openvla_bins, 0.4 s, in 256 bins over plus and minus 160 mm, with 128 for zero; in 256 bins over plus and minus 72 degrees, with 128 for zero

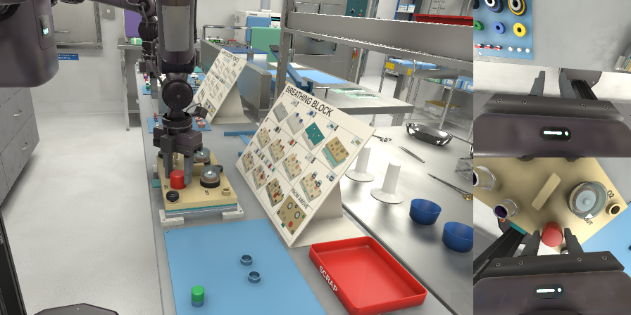R -143 45 851, -5 92 40, 87 23 -42, 47. L -287 -222 1210, -5 91 40, 28 40 -87, 27. Base. Camera 1321, 6 -91 -40

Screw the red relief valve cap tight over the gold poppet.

128 128 128 132 50 95 109 128 128 128 128 128 128 62 128 128 128
